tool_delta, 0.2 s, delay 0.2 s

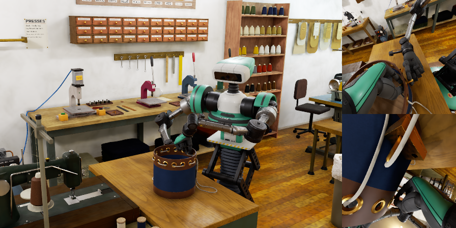R 120 681 1812, 40 -61 -68, 47 77 -42, 0, tips 15 38 124, 16 56 125, 7 44 64, -10 41 57, -21 41 52. L 99 670 1783, 29 95 14, 76 -14 -63, 0, tips 15 -36 124, 17 -56 126, 6 -45 63, -10 -43 56, -22 -42 51. Base. Camera 1708, 0 25 97, 100 -2 0

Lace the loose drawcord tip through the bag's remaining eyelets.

R500500500t501513495i502487495m500501499r500500500l500501499 L500500500500500500505t501504500i500496500m500500500r500500500l501500500 B500500500
